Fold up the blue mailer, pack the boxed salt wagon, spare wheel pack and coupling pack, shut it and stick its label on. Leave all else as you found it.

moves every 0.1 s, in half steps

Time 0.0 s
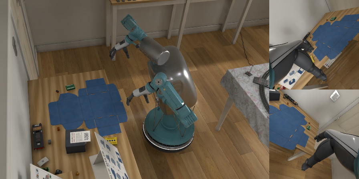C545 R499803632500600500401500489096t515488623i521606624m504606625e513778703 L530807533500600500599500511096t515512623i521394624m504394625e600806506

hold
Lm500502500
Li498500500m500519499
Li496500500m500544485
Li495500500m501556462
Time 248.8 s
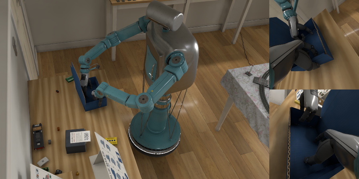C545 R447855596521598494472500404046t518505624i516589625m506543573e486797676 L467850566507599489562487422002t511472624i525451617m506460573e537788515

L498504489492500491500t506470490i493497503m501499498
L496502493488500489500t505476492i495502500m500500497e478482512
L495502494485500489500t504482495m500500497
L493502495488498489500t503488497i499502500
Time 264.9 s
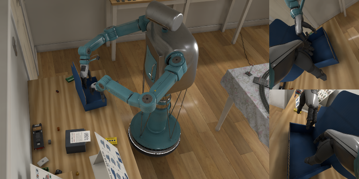C545 R447836597521598494472500404044t515506624i515587626m506543574e482790682 L467830564503600496568495427096t516512623i521395625m504407626e540780508

Lm500487499
Li500497499
Re504512496
Re512526489
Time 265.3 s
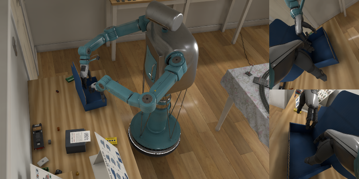C545 R447836597521598494472500404044t515506624i515587626m506543574e482791682 L467830564503600496568495427096t516512623i521397625m504394625e540780508

Re516534485
Re519536483
Re521536478
Re521532476
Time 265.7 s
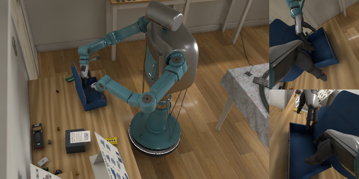C545 R447836597521597494472500404044t515506624i515587626m506543574e486798678 L467830564503600496568495427096t516512623i521395625m504394625e540780508

Re518526478
hold
hold
hold
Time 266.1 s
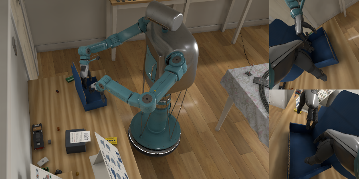C545 R448836597521597494472500404044t515506624i515587626m506543574e489801676 L467830564503600496568495427096t516512623i521395625m504394625e540780508

R498478518498504507500t500499500i500501500 L526490463498510504500t500491501i500505501m500505500
R497456541496510514500 L552480426498518507500t500485501i500511501m500511500
R497444565496512517500 L565476411500522508500t499485501i500511500m500512500
R495444580495510515500 L564478412498524510500t499494500i500507499m500512500
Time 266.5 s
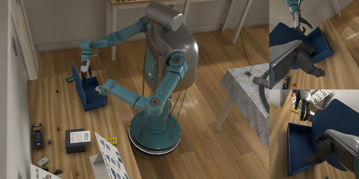C545 R447828604512599491467495406045t515506624i515588626m506543574e489802686 L475827551498600495560498420080t516499624i521406626m504403625e552778500

R490444590495512515500 L562478411497524508500t499496500i500500499m500505500
R491444592495514518500 L564478412498524507500t500498500i500499500m500501500
R493444590496514520500 L565478411498524507500t500493500i500503500m500499500
R494446589495514518500 L564478410498524507500t500499500i500502500m500502500
